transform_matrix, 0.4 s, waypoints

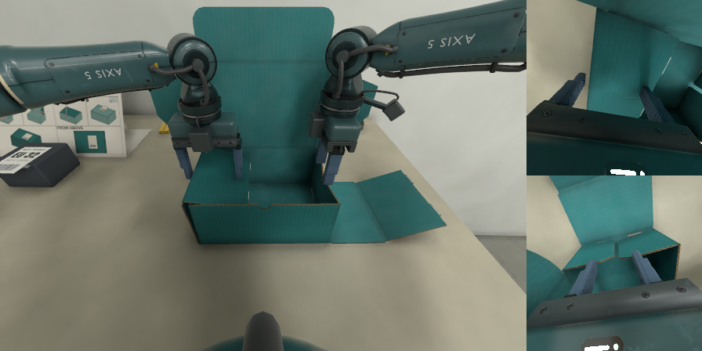R 467 -127 120, 1 1 -100, -100 1 -1, 60. L 464 102 111, 1 -1 -100, 0 -100 1, 92. Base. Head 0 39. Camera 114 0 384, 78 0 -63, 0 -100 0
right matrix: -0.010 -1.000 0.008 0.467 -1.000 0.011 0.010 -0.127 -0.010 -0.008 -1.000 0.120; gripper: 0.060
left matrix: 1.000 0.003 0.008 0.464 0.003 -1.000 -0.009 0.102 0.008 0.009 -1.000 0.111; gripper: 0.092
base: 0.000 0.000 0.000
head: -0.001 0.680

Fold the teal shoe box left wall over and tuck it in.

right matrix: -0.012 -1.000 0.003 0.469 -1.000 0.012 0.008 -0.127 -0.008 -0.003 -1.000 0.115; gripper: 0.061
left matrix: 1.000 0.003 0.004 0.466 0.003 -1.000 -0.002 0.102 0.004 0.002 -1.000 0.088; gripper: 0.039
